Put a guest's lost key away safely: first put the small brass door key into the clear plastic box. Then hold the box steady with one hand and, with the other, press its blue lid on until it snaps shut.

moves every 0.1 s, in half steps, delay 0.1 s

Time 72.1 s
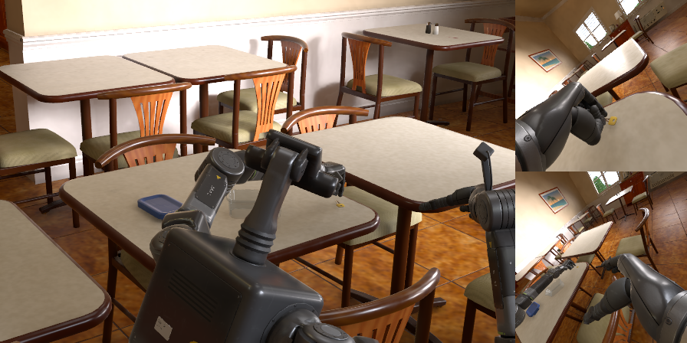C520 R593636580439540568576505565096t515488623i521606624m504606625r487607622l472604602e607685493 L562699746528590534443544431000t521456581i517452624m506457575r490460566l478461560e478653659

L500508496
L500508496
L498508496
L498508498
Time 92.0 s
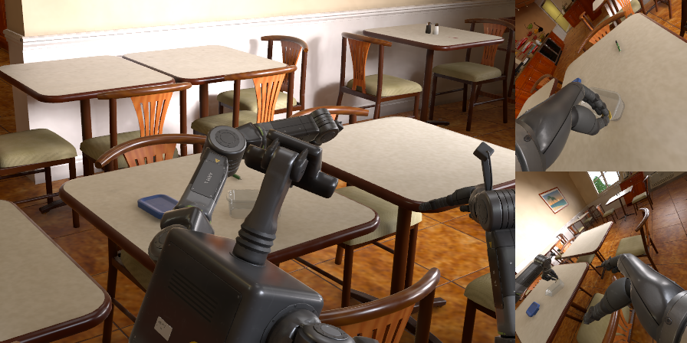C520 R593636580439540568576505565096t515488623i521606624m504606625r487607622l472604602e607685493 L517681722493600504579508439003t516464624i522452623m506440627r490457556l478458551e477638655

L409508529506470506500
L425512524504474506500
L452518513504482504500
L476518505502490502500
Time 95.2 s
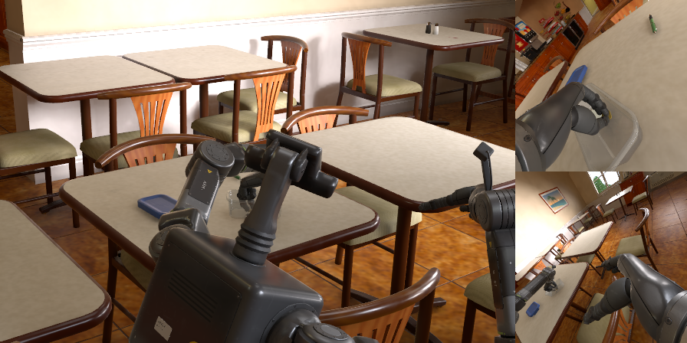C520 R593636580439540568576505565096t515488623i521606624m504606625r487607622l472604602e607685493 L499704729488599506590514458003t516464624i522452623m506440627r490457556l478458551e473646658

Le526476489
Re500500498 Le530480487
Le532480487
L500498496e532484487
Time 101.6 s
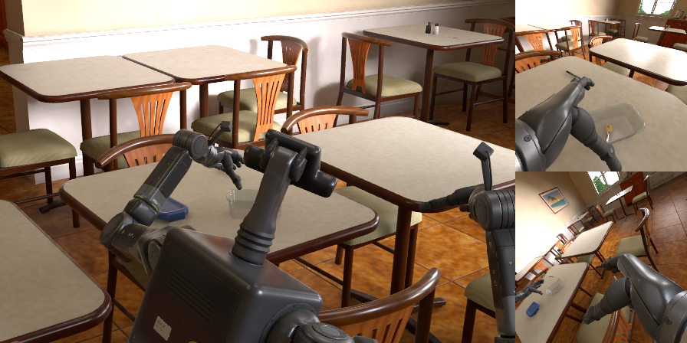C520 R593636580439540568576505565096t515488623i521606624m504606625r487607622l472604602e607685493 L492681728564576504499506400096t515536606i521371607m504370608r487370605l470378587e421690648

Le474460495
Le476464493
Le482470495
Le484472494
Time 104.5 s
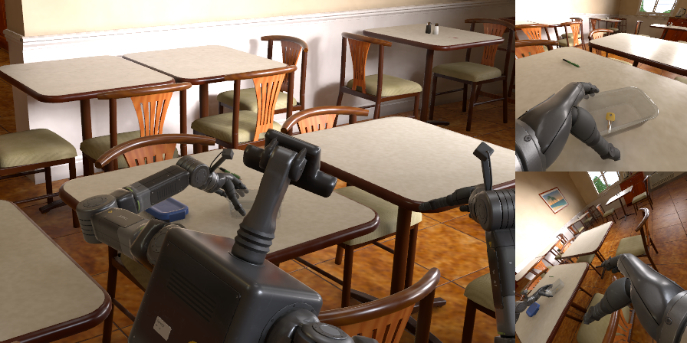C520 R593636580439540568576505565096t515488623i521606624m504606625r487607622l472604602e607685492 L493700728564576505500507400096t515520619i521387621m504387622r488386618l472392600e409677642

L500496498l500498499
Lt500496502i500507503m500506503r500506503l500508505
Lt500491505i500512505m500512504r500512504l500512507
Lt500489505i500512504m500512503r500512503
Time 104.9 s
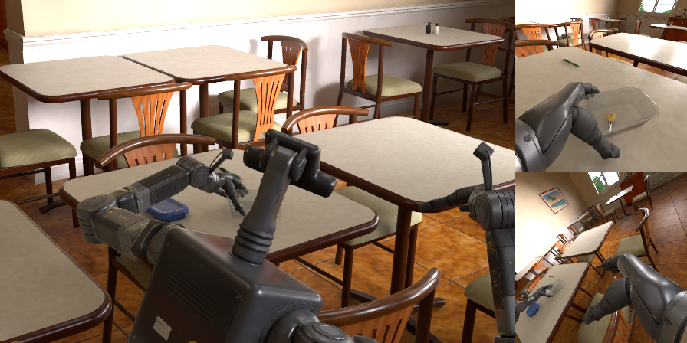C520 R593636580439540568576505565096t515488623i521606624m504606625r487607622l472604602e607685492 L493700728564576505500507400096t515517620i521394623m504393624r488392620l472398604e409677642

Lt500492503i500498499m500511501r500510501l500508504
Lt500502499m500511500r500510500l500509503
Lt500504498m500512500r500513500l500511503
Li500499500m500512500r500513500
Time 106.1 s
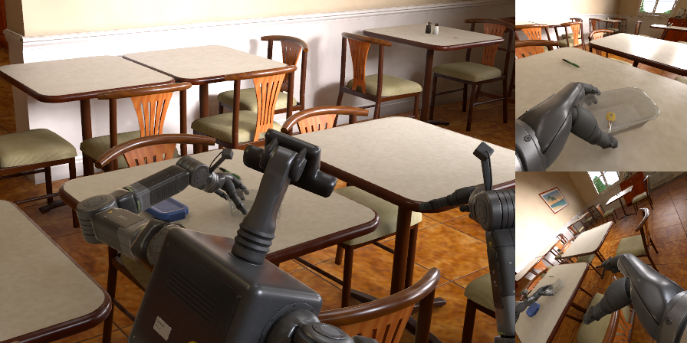C520 R593636580439540568576505565096t515488623i521606624m504606625r487607622l472604602e607685492 L493700728564576506500508400093t515509624i521392623m504409626r488406621l472406607e409677642

Li499513504m500510499r500503500
hold
L500498498r500503500
L502486496498502502500
L504472492498506502500
L511456478500516500500
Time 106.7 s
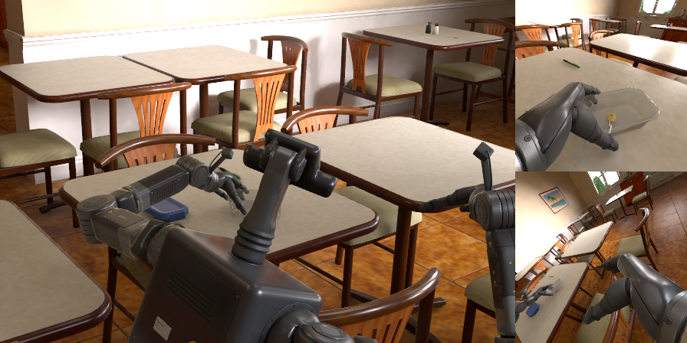C520 R593636580439540568576505565096t515488623i521606624m504606625r487607622l472604602e607685492 L493699728564577505499507400095t515510624i522392623m503409626r487409621l472407608e409677643

L519452459500526500500
L524464445500532500500
L528480437500536500500i498508502m502511499r500503500
L530492435500536498500
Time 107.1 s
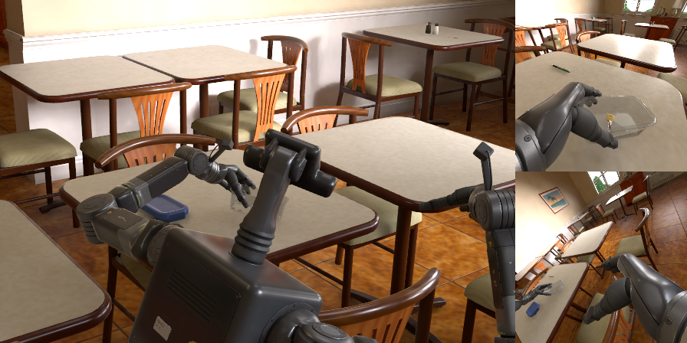C520 R593636580439540568576505565096t515488623i521606624m504606625r487607622l472604602e607685492 L497692719564577493481507402088t515507625i522398625m503409626r487409621l472407608e409678642

L532494435500536498500
L532496433500536500500
L532496433500536500500
L532498433500536500500
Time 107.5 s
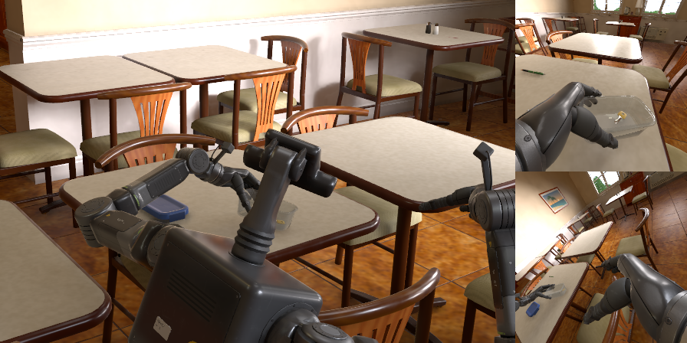C520 R593636580439540568576505565096t515488623i521606624m504606625r487607622l472604602e607685492 L503691705560577477457507410088t515507625i521398625m503409626r487410621l472407608e409679642

L532502435498536498500
L530512439498534500500e504488506
L524522449500530500500e504488506
L515526468500520500500t499488503i497507502r501502501e504496504
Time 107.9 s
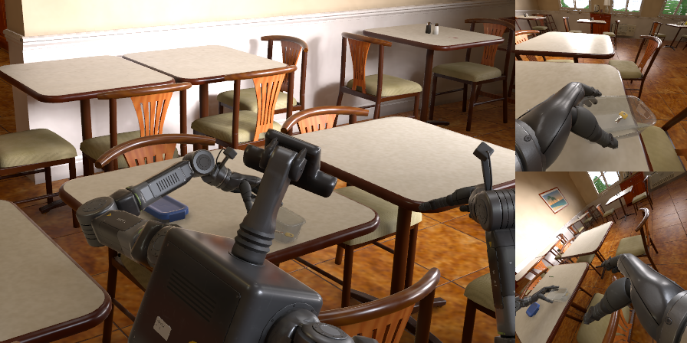C520 R593636580439540568576505565096t515488623i521606624m504606625r487607622l472604602e607685492 L509693692552577463436507424088t515507625i521398625m503409626r487410621l472407608e409678643

L506526484e500502500
L500520494500504500500e500498500
L500514496500502500500
L500510498
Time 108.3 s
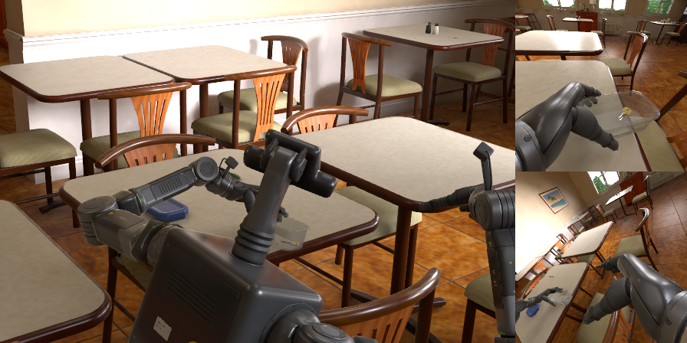C520 R593636580439540568576505565096t515488623i521606624m504606625r487607622l472604602e607685493 L510697689551576460431508428091t515508624i521396625m504409626r488410622l472407608e409678643

hold
hold
hold
hold
L498504498500500500500
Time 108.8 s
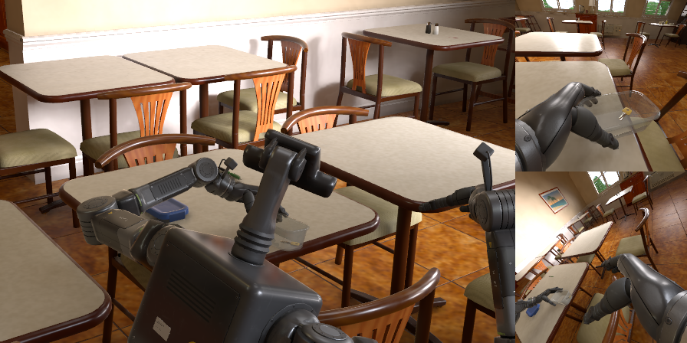C520 R593636580439540568576505565096t515488623i521606624m504606625r487607622l472604602e607685493 L510698689551576460431509428090t516508624i521396625m504409626r488410622l472407608e409678643

L498500496502500498500
L496498498506500494500
L494498498508500492500
L492500498508500492500
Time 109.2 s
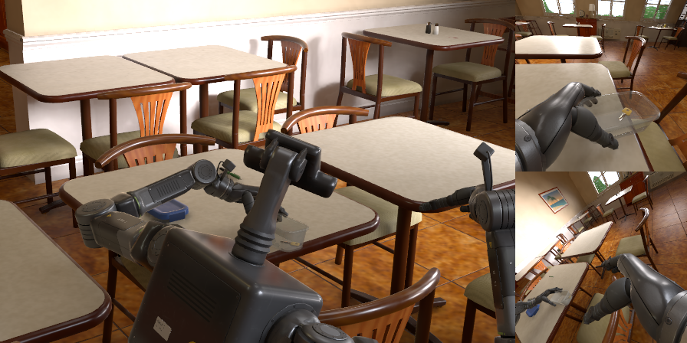C520 R593636580439540568576505565096t515488623i521606624m504606625r487607622l472604602e607685493 L510698689554575463431514429090t515508624i520397625m504409626r488410622l472407608e408681641

L494502496506500494500
L496504498504500496500
L498504498
hold
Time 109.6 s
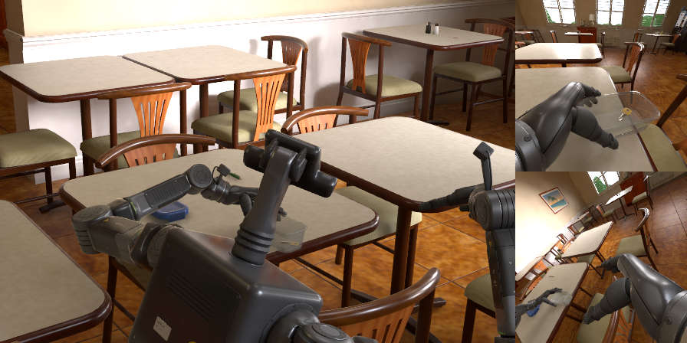C520 R593636580439540568576505565096t515488623i521606624m504606625r487607622l472604602e607685493 L509698689557574465432519429090t516508624i521397625m504409626r488410622l472407608e407683639

hold
Re502494488 Lt498487503i498507502m502511499r499502500
Re505476460
Re506460438
Re504450430
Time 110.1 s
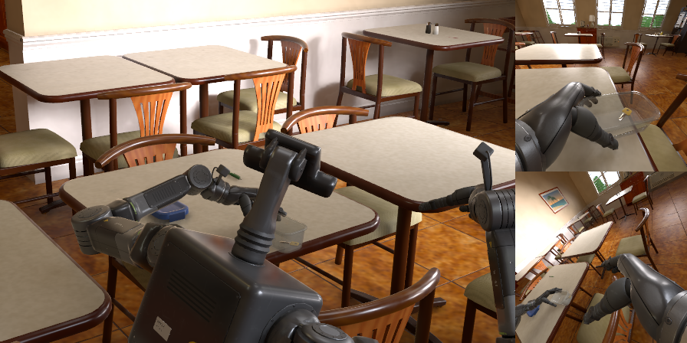C520 R593636580439540568576505565096t515488623i521606624m504606625r487607622l472604602e608681486 L509698689557574465432519429091t515509624i521397625m505409626r487411622l472407608e407683639

Re500450436 L500502498
Re498448440
Re494448448
R500498498e493450452
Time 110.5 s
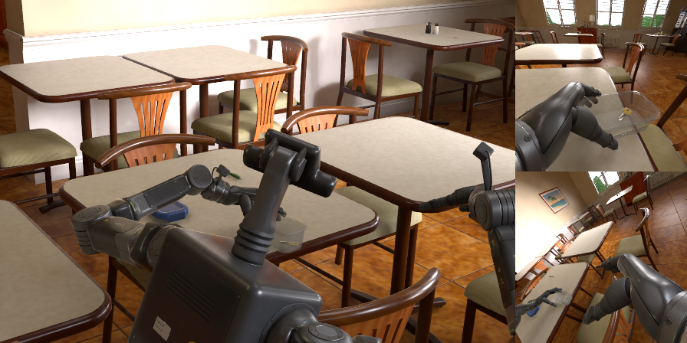C520 R593636580439540568576505565096t515488623i521606624m504606625r487607622l472604602e607670473 L509699689557574465432519429091t515509624i521396625m505409626r487411622l472407608e407683639

Re489448456
Re487450460
Re487454468 Lt499487503m500511499r501500500
Re487458472
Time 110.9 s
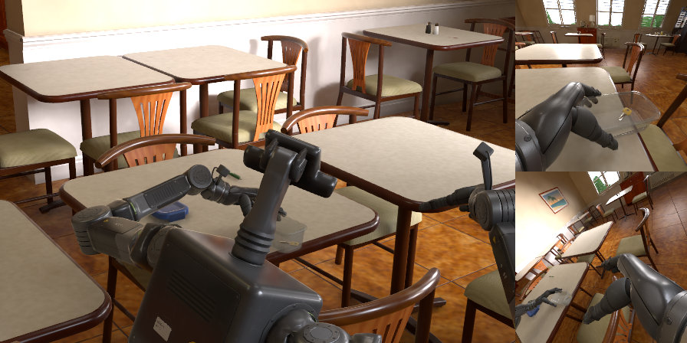C520 R593636580439540568576504565096t515488623i521606624m504606625r487607622l472604602e605660465 L509698689557574465432519429091t515509624i521397625m505409626r487411622l472407608e407683639

Re485454474
Re483452474
Re487466480
hold
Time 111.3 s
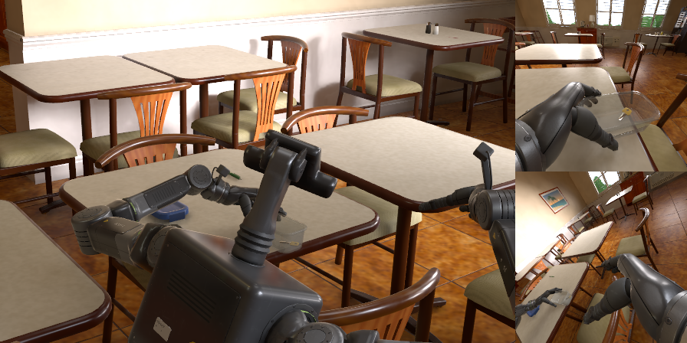C520 R593636580439540568576505565096t515488623i521606624m504606625r487607622l472604602e601651460 L509698689557574465432519429092t515509624i521396625m504409626r487410622l472407608e407683639

hold
R500498498
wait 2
L500498498500500500500
hold
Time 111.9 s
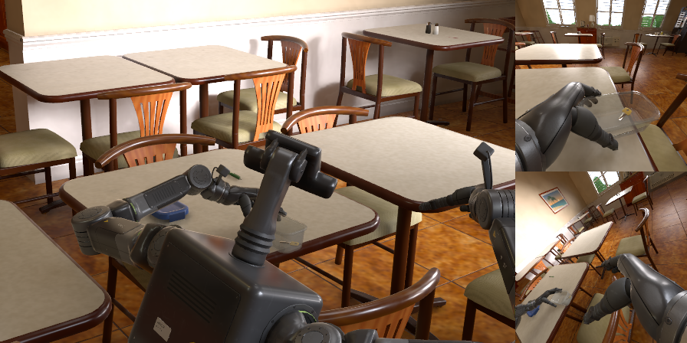C520 R593636580439540568576505565096t515488623i521606624m504606625r487607622l472604602e601651460 L509698689557574465432519429091t515509624i521396625m504409626r487410622l472407608e407683639

Lt500486503i497506502r500502500
hold
L500496498500500500500
hold
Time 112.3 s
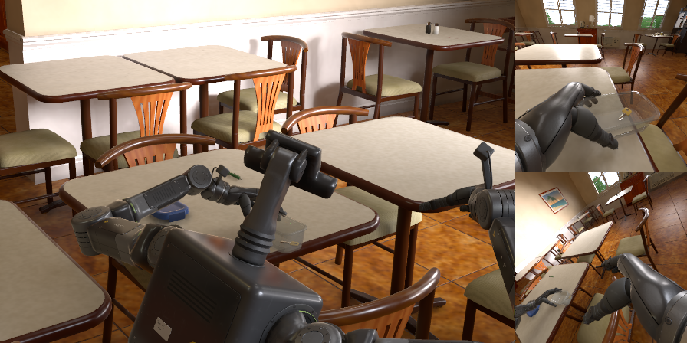C520 R593636580439540568576505565096t515488623i521606624m504606625r487607622l472604602e601651460 L509698689557574465432520430090t515507624i520396625m504409626r487411622l472407608e407683639

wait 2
R500500500 Lt500492502i499505502m501508500r501501500
R498504506 Lt500498501i500501501m500502500r500501500
R496508516498500500500 Lt500501500i500499500m500499500r500499500l500499500
R497512522496500498500 L500498498i500499499r500498500l500499499
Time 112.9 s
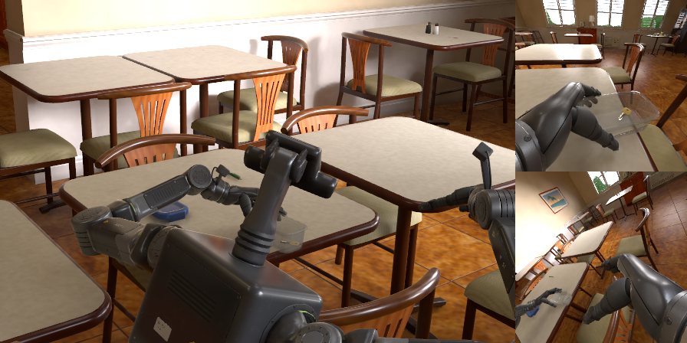C520 R593637582439541568576505565096t515488623i521606624m504606625r487607622l472604602e602651461 L509698689557574465432519429095t516511623i521395624m503407626r487410622l472407608e407683639

R497512526496502498500 Lt500499500i499498499m500499500r500498500l500498499
R495514526496502498500 Lt500501500i499497499m500498500r500497500l500496499
R495514526 Lt500505498i500494497m500492500r500492500l500494497
R495516526498500500500 L498494498t500511495i501489494m500481496r500481497l499483490
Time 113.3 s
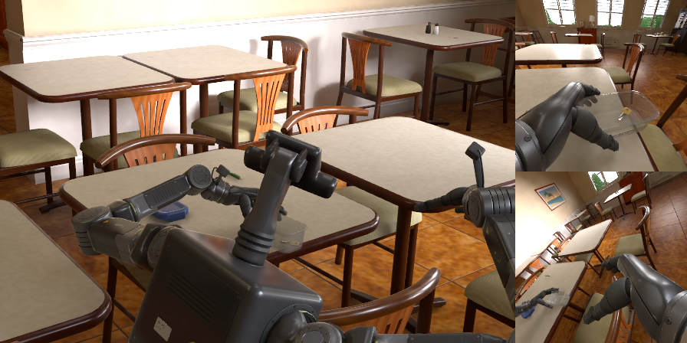C520 R592640588440543567576506565096t515488623i521606624m504606625r487607622l472604602e603649466 L509698689557574465432519429096t516512623i520391623m503404627r487405622l472405607e407683639

R495514526496500498500 L500484498498496502500t499511494i501492495m501484495r501483496l500485491
R495514526 L500468498498492502500i501493496m501488495r501486495l500488493
R495514526496502498500 L496440498500484504500t501502499i501495497
R495516526 L490418500502476504500t501499501i500497498m500498499
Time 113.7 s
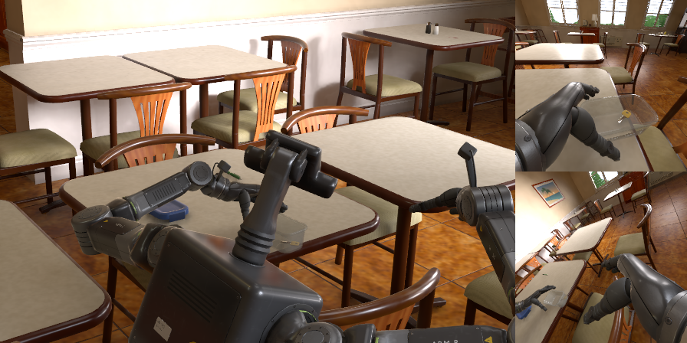C520 R591644594440546566576507564096t515488623i521606624m504606625r487607622l472604602e604648472 L509692690558575468436518425096t515523618i521387621m504386621r488386617l472389597e407683639

R493512526498502498500 L480424505502468504500t500499501i500497498
R493514526498500498500 L472446509500462504500t502500500i500497498
R493514526496500498500e501486528 L466470511500460504500t499499500
R493516526e501490528 L464482513500460506500
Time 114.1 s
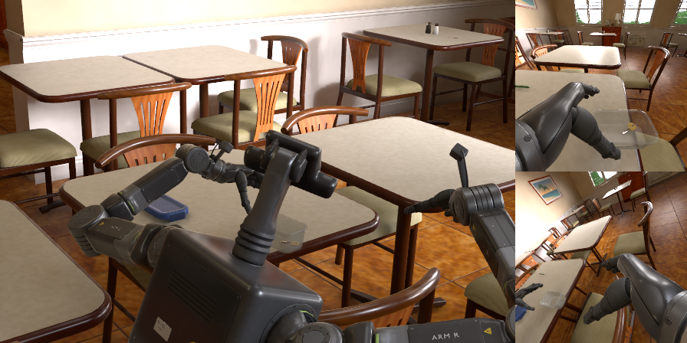C520 R590647600441548565577508564096t515488623i521606624m504606625r487607622l472604602e605647477 L504681692562577484456517412096t517521619i521388621m504386621r488385617l472388597e405684638

R491514526498502498500 L462490513500460506500
R491516524498502498500 L462494515500460506500
R491514524498500498500 L460498515498460506500
R491514526498500498500 L463498517498460506500
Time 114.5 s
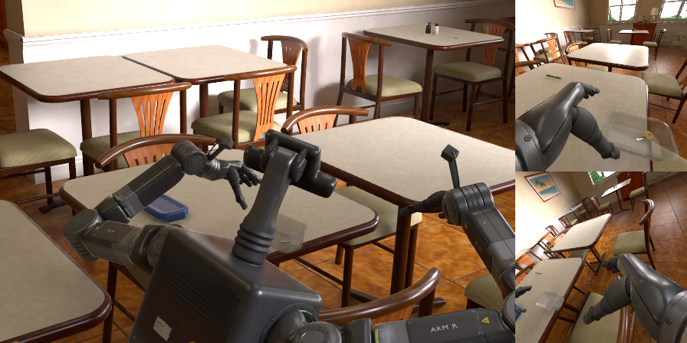C520 R588651606442550564577508563096t515488623i521606624m504606625r487607622l472604602e605646483 L496680697561579501483515403096t515520619i521388621m504386621r488385617l472388597e403685635

R489516526498500498500 L463498519500460504500
R489514524498500498500 L463498521500460504500
R489514522498500498500 L463498523498460506500
R489514524498500496500 L463496525498462506500
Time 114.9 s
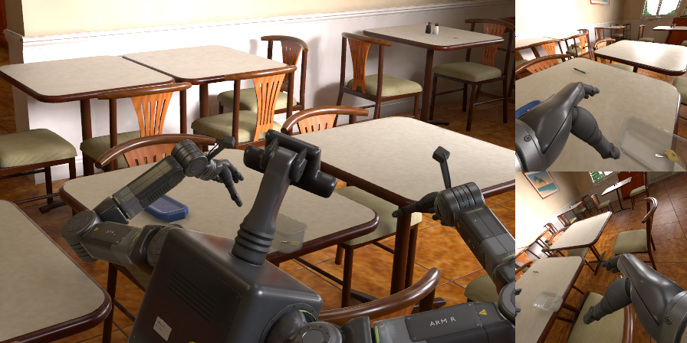C520 R586654612443552563577508563096t515488623i521606624m504606625r487607622l472604602e605645488 L488681702556581517511514402096t515520619i521388621m504386621r488385617l472388597e403685636

R487516524 L463498531498460506500
R487514524498500498500 L463498535498460504500
R487514522498500498500 L463498537498460504500
R485514522498500498500e495490528 L461496539498460504500
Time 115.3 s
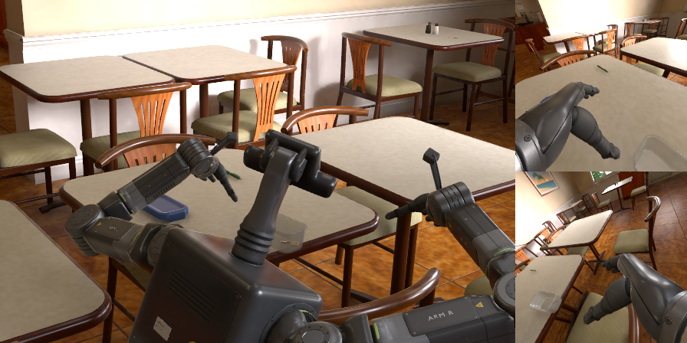C520 R584658617443554562577508563096t515488623i521606624m504606625r487607622l472604602e605645494 L480681710547583531537513408096t515520619i521388621m504386621r488385617l472388597e405681638

R485516522498500498500 L459498541496460504500
R485514522500500496500 L461498545496460504500
R485514522 L461498549496460504500
R483514523500500498500 L462496551498460504500
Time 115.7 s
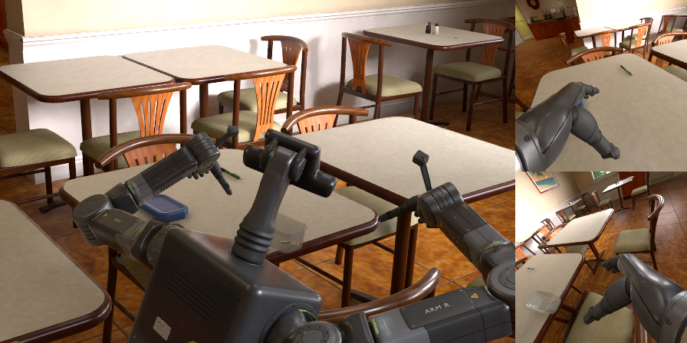C520 R581661622444555562577507563096t515488623i521606624m504606625r487607622l472604602e604644499 L472681721534585540561512422096t515520619i521388621m504386621r488385617l472388597e409676643

R483514523498500498500 L461496549496458504500
R481514521498500498500 L461496547496458502500
R481514521500500496500 L461496541496460502500
R481514521 L461496535496460502500
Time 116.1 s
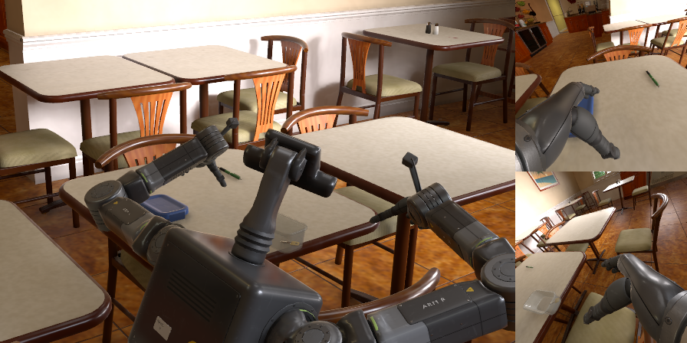C520 R577665627445557561577506563096t515488623i521606624m504606625r487607622l472604602e604644505 L463681731520587545581511442096t515520619i521388621m504386621r488385617l472388597e415669648

R481512521500498498500 L463496531496460502500
R481512519500498498500 L465496527496460502500e537472523
R479514519500498496500e491500530 L465498521496460502500e541478523
R479514519 L464498513496460500500
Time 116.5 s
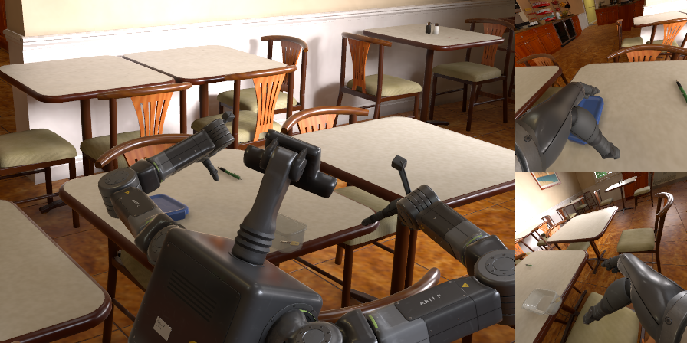C520 R573669632445558560576505564096t515488623i521606624m504606625r487607622l472604602e603645511 L455681738506589546594510467096t515520619i521388621m504386621r488385617l472388597e423663652

R479510519 L464496507498460500500
R479514519500500498500 L464496503498458500500
R479514519500498496500 L466498497496460500500
R479512519 L468498493496460500500
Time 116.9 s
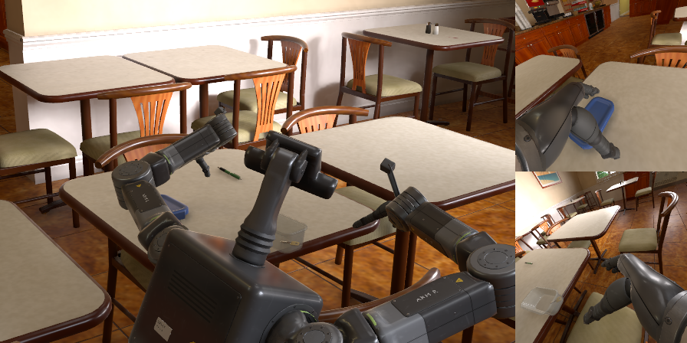C520 R569672637446559560576504565096t515488623i521606624m504606625r487607622l472604602e601645516 L448682739493590543599510495096t515520619i521388621m504386621r488385617l472388597e430659655

R476512517500498498500 L466498487496460498500
R476512517500498498500 L467498483496460498500
R476514517 L467500481494460498500
R477514519502500496500 L469502483494460498500e540476509
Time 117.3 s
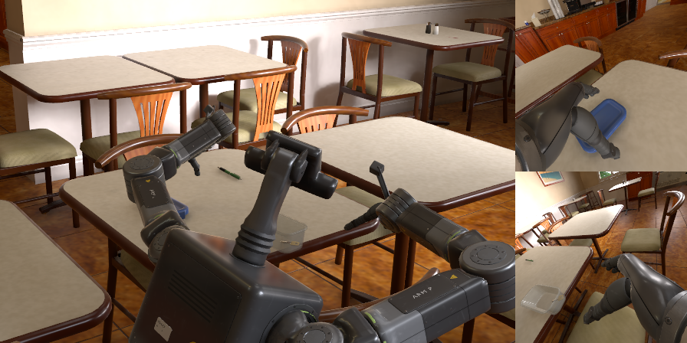C520 R565675641446560559575503566096t515488623i521606624m504606625r487607622l472604602e599646521 L440682736483591537597509523096t515520619i521388621m504386621r488385617l472388597e435656657

R477512519502500496500 L469504483496460498500e540470507
R476510517 L469504483498460498500e544468507
R478512515500498498500 L474510485498464498500
R480510513 L482514489498468498500
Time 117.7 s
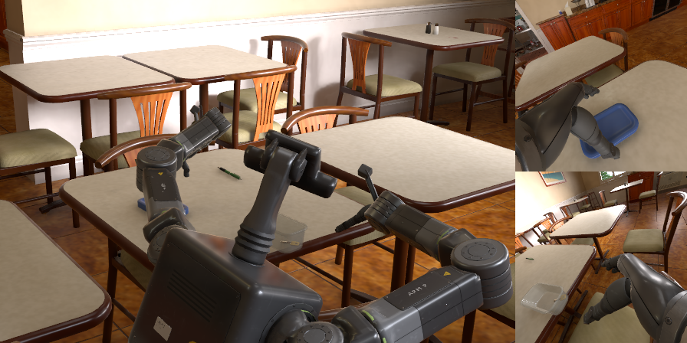C520 R560678645447561559575501566096t515488623i521606624m504606625r487607622l472604602e597647527 L434684734475592529587508549096t515520619i521388621m504386621r488385617l472388597e443651658

R486506508 L488520492498478498500
R492502504 L496518494498486500500
hold
hold
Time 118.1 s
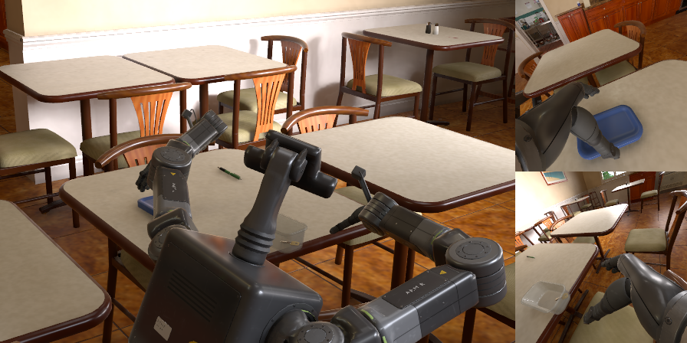C520 R558679647447561559574501567096t515488623i521606624m504606625r487607622l472604602e596648529 L433688733472593524580509559096t515520619i521388621m504386621r488385617l472388597e449652660

R500498496
L498498496
hold
hold
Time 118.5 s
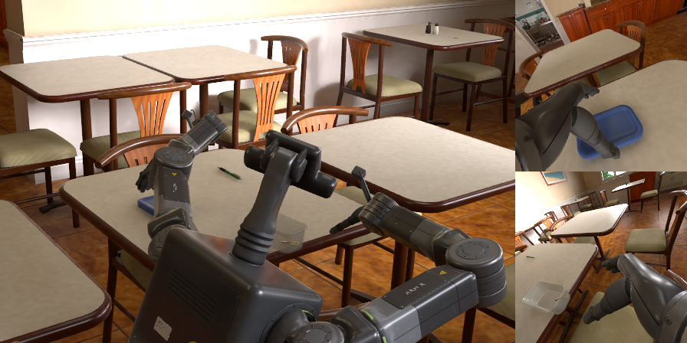C520 R558679647447561559574501567096t515488623i521606624m504606625r487607622l472604602e596648529 L432688733472593524581509559096t515520619i521388621m504386621r488385617l472388597e449652660

hold
L500496494
R498494494
hold
hold
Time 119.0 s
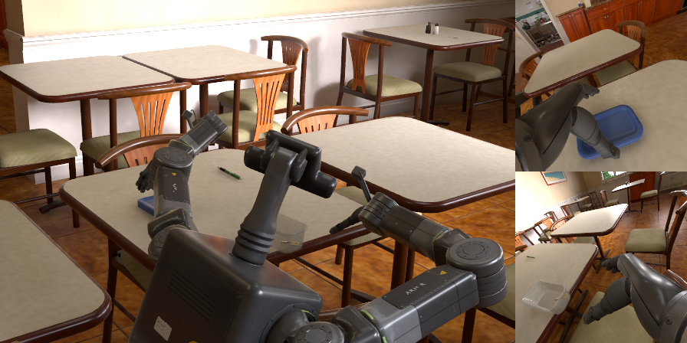C520 R558679646447561559575501567096t515488623i521606624m504606625r487607622l472604602e596648528 L433688733472593524581509558096t515520619i521388621m504386621r488385617l472388597e449652660

L500496494
hold
hold
L500512494t500499500i500499498m500501500r500501501l500501500
L502528494500500498500
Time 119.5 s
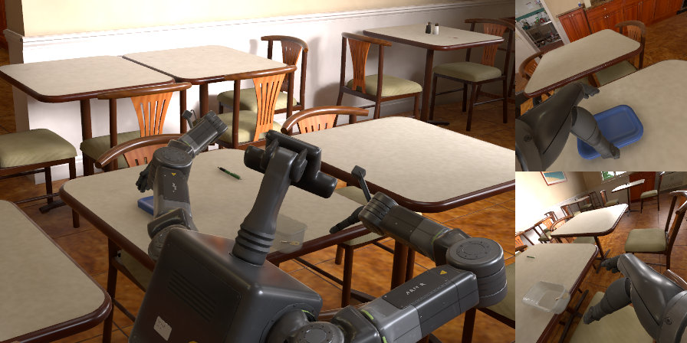C520 R558679646447561559575501567096t515488623i521606624m504606625r487607622l472604602e596648528 L433688733472593524581509558096t515520619i521388622m504386621r488385617l472388597e448653660

L502550496i500498498
L504560496502498498500
L502556494l500500501
L500542494
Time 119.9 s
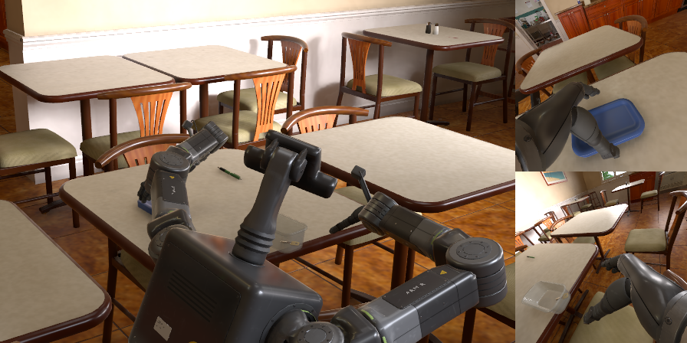C520 R558679646447561559575501567096t515488623i521606624m504606625r487607622l472604602e596648528 L433699733473593525580508559096t515519619i521390623m504387621r488386618l472389597e446657660

L500524494
L500514496
hold
hold
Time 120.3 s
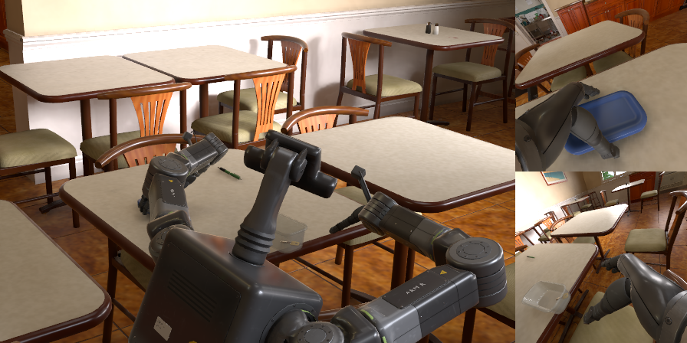C520 R558679646447561559574501567096t515488623i521606624m504606625r487607622l472604602e596648528 L433705732473593525580508559096t515519619i521390623m504387621r488386618l472390598e446659660

hold
Lt500498502i501504502m500502502r500503502l500507505
Lt500492504i500512503m500507504r500509504l500511507
Lt500488505i500514502m500512504r500513503l500512507
Lt500488503i500510500m500512502r500512502l500509505
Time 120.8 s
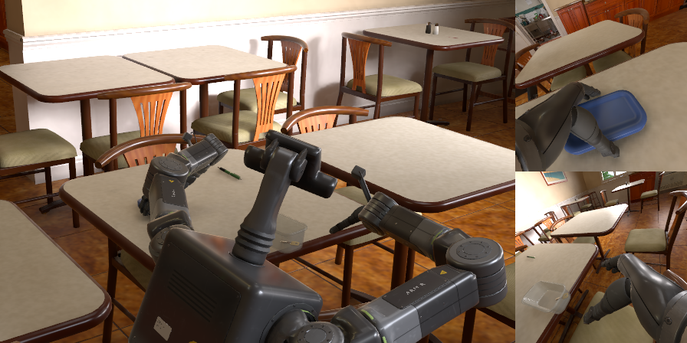C520 R558679646447561559575501567096t515488623i521606624m504606625r487607622l472604602e596648528 L433705733473593525580507559096t515515622i521400626m504391624r488392621l472398604e446659660

Lt500502499i500496499m500510501r500511500l500499500
Li500493499r500505500
L500498496m500505500r500504500
Lt500494502i500506501m500501500l500501501
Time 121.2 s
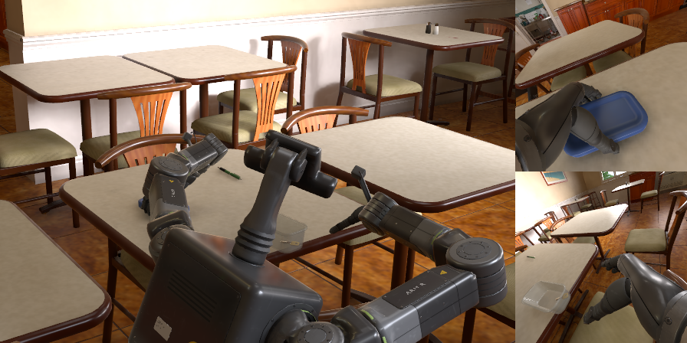C520 R558679646447561559574501567096t515488623i521606624m504606625r487607622l472604602e596648528 L433705732473593524580508559096t515516621i521397625m504403625r488404621l472400605e446659660

Lt500483504i500510502m500503500
Lt500472504i500514501m500506500r500504500
Lt500470504i500513501m500508500r500505501
Lt499470504i500519499m500513499r500506501
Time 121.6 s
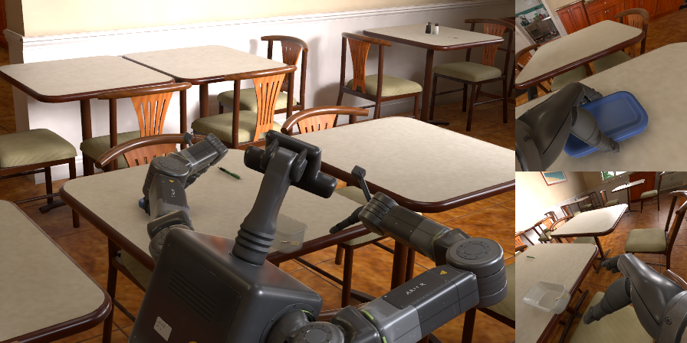C520 R558679646447561559575501567096t515488623i521606624m504606625r487607622l472604602e596648528 L433705732473593525580508559093t517511623i521402627m504403625r488404621l472400605e446659660

Lt498469504i500519500m500514499r500507501
Lr500506501
Lt498467505i500516501m500512500
hold
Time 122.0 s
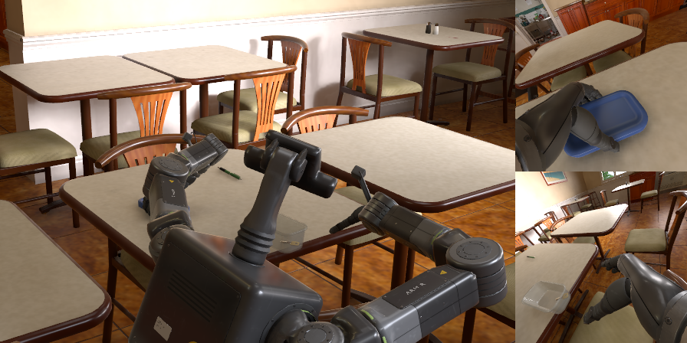C520 R558679646447561559574501567096t515488623i521606624m504606625r487607622l472604602e596648528 L433705732473593524580508559093t516513623i521404625m504405625r488405622l472401605e446659660

Rt500501500i500499500r500497500l500498501 L500488496500502500500
Rt500508502i500496501m500498500 L500474496500504500500
Rt500501501i500499501r500498500l500499500 L498448496502506502500t497467505r500505500l500499500
Rt500500501i500499500m500497500l500500501 L498416496502510502500
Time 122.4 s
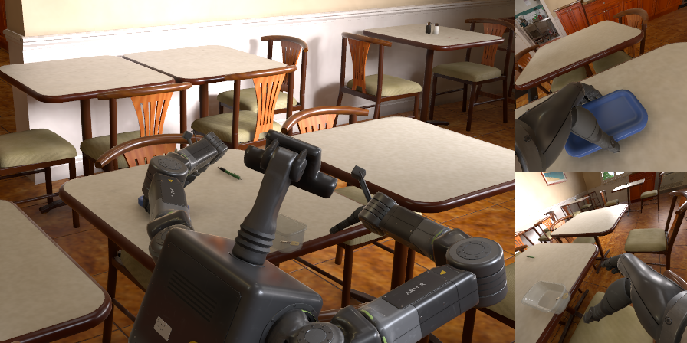C520 R558679646447561559574501567096t515492624i521603625m504605625r488604622l472602603e596648528 L434702732474593525581507558094t516513623i521404625m504404625r487404622l472401605e444657660

Rl500499501 L500400498500518500500
Rm500499500l500499501 L506404506500528500500t498468505i500517501l500502501
Ri500503499l501500500 L510426516502534502500
Rl500501500 L515450524502538502500
